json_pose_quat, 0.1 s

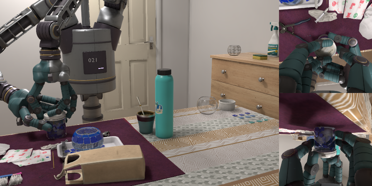R 698 -330 63, 64 65 -41, -71 71 1, 76, tips 0 -56 232, 37 48 234, 0 49 235, -37 80 235. L 702 -330 106, 1 -2 -100, -16 -99 2, 89, tips 0 57 233, 37 14 212, 0 -59 236, -37 15 211. Camera 1967 -456 473, -90 37 -23, 39 92 -2
{"right": {"position": [0.698, -0.330, 0.063], "rotation": [0.498, -0.320, 0.778, 0.210], "gripper": 0.076, "thumb": [0.000, -0.056, 0.232], "index": [0.037, 0.048, 0.234], "middle": [0.000, 0.049, 0.235], "ring": [-0.037, 0.080, 0.235]}, "left": {"position": [0.702, -0.330, 0.106], "rotation": [0.010, 0.997, -0.080, 0.005], "gripper": 0.089, "thumb": [0.000, 0.057, 0.233], "index": [0.037, 0.014, 0.212], "middle": [0.000, -0.059, 0.236], "ring": [-0.037, 0.015, 0.211]}}

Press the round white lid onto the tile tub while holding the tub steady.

{"right": {"rotation": [0.500, -0.322, 0.777, 0.207], "gripper": 0.062, "thumb": [0.000, -0.044, 0.230], "index": [0.037, 0.040, 0.233], "middle": [0.000, 0.040, 0.233]}, "left": {"position": [0.701, -0.329, 0.094], "rotation": [0.002, 0.997, -0.081, 0.001], "gripper": 0.085, "thumb": [0.000, 0.054, 0.232], "index": [0.037, 0.010, 0.217], "middle": [0.000, -0.059, 0.235], "ring": [-0.037, 0.012, 0.214]}}
